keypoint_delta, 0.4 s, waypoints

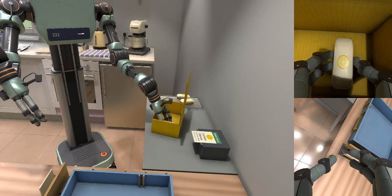R -344 341 479, 50 86 -13, 44 -38 -81, 23, tips 0 -21 145, 12 20 146, -12 20 146. L 130 537 748, 48 86 -15, -31 0 -95, 35, tips 0 26 146, 12 -26 147, -12 -25 146. Base. Camera 562, 2 46 89, 100 -4 0

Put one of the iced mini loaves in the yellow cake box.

R501500500497502503501498496t500500500i500500500m500500500 L500500500497500489504500512t500505500i500495500m500492500 B500500500
